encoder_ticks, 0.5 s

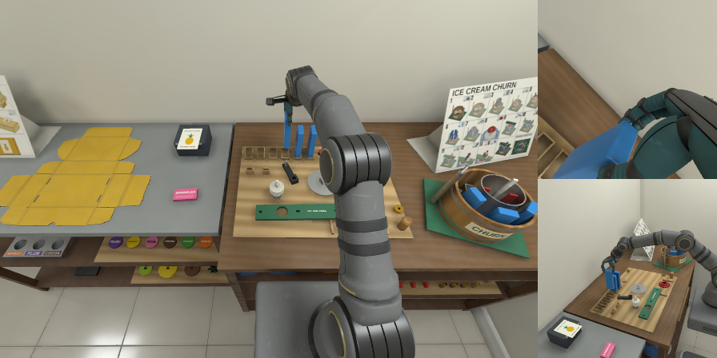R joints -8 42 1 62 -10 40 14, 670 92 1040, 0 0 -100, 100 0 0, 42, tips 12 11 104, 20 66 105, 6 66 105. Torso joints 577. Base. Head 0 52. Camera 16 159 1542, 61 0 -79, 0 -100 0
1957,2527,2065,2752,1936,2501,2212,42,12,11,104,20,66,105,6,66,105,577,0,0,2048,2047,2641

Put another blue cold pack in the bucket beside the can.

1963,2445,2079,2599,1955,2734,2173,28,14,33,100,19,53,103,5,54,102,577,0,0,2048,2046,2640
